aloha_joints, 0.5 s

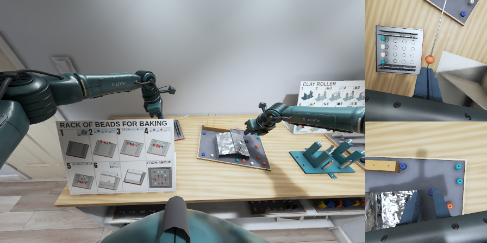R joints 94 54 -123 82 -96 40 32, 576 -368 81, 40 2 -92, 5 -100 0, 25. L joints 96 17 -110 62 -67 68 -46, 582 71 169, 2 -21 -98, -100 -7 0, 1. Torso joints 484. Base. Camera 114 -4 571, 76 -3 -65, -4 -100 0
[1.681, 0.292, -1.919, 1.091, -1.176, 1.191, -0.797, 0.01, 1.645, 0.944, -2.141, 1.436, -1.683, 0.703, 0.552, 0.23, 0.484, 0.000, 0.000, 0.000]

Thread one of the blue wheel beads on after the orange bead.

[1.681, 0.292, -1.919, 1.090, -1.175, 1.192, -0.798, 0.00, 1.642, 0.939, -2.153, 1.432, -1.699, 0.692, 0.563, 0.23, 0.485, 0.000, 0.000, 0.000]
